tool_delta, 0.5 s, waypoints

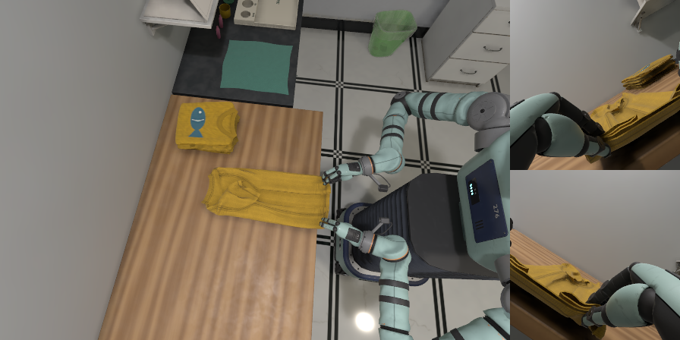R 245 856 280, -58 77 -27, -81 -57 11, 0, tips 10 38 105, 17 49 106, 4 49 105. L 227 855 148, -49 77 41, 81 57 -11, 0, tips 12 -36 105, 18 -49 107, 3 -50 105. Base. Camera 901, 0 93 36, 100 0 0

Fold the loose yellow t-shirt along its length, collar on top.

R509514475524500509500t505523490i500483493m500493498 L509486475476500491499t505464481i498526487m501510495 B500500500
